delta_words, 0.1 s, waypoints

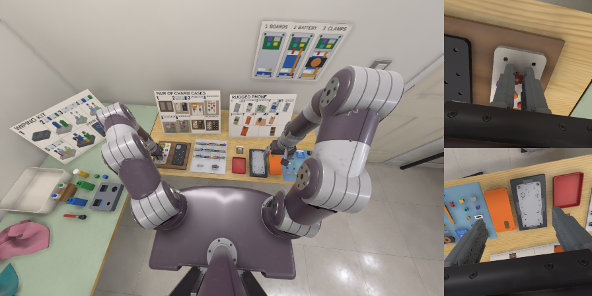R 265 660 313, 0 100 0, -100 0 6, 94. L -399 859 403, 0 100 0, -100 0 7, 15. Base. Camera 1710, 0 88 48, 100 0 0

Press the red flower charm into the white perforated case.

R right 0 tipaway 0 L down 14 tipaway 0 close 15 B500501500
